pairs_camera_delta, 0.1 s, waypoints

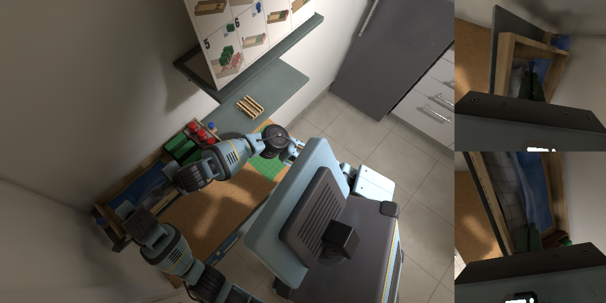R -209 99 911, -52 12 85, -59 -77 -25, 2. L -332 212 862, -50 9 86, -60 -76 -26, 3. Base. Camera 1978, -4 -44 -90

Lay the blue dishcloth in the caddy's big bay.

R: position x=+0 y=+0 z=+0 grip=+14 | L: position x=+0 y=+0 z=+0 rotation rx=+0.1 ry=-0.1 rz=+0.1 grip=+13 | base forward=-1 left=+0 turn_left=+0.0
